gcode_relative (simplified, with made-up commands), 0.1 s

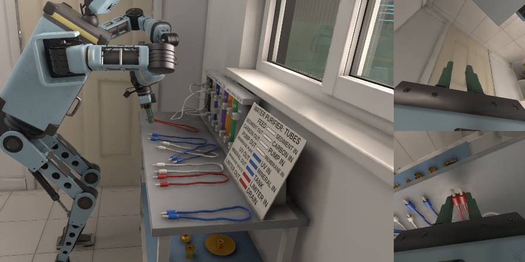R 391 -57 47, 26 -4 -96, 14 99 0, 28. L 451 269 204, -18 46 -87, -93 -37 0, 28. Base. Camera 270 -1460 524, 22 91 -35, 98 -21 8

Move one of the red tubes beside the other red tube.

T1 G91 G1 X2.5 Y-9.6 Z20.9 A0.0 B0.0 C0.0 S0.0
T2 G91 G1 X0.2 Y-20.2 Z-1.1 A0.2 B0.4 C3.5 S28.2
